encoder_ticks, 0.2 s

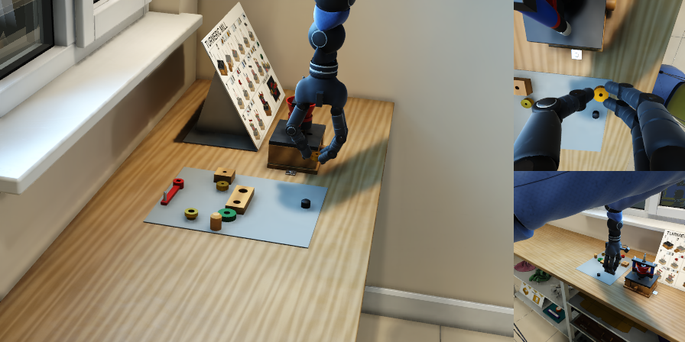R joints 109 31 -124 115 -62 5 -21, 681 -143 91, 0 0 -100, -98 -18 0, 15, tips 0 -20 176, 15 18 178, -15 18 177. Torso joints 641. Base. Camera 261 1483 814, 29 -86 -42, -94 -35 6
3290,2402,634,3352,1348,2106,1813,15,0,-20,176,15,18,178,-15,18,177,641,0,0,2048

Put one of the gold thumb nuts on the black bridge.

3337,2422,635,3349,1326,2158,1732,0,0,-11,172,15,10,175,-15,10,175,641,0,0,2048
